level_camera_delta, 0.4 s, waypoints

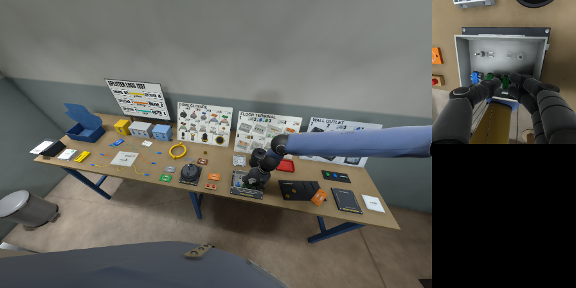R 204 801 400, -17 98 3, 96 18 -20, 14, tips 0 -17 177, 15 19 178, -15 19 179. Base. Camera 856, 0 74 67, 100 0 0

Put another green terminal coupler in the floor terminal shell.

R500500500500500500507t500497500i500503500m500503500
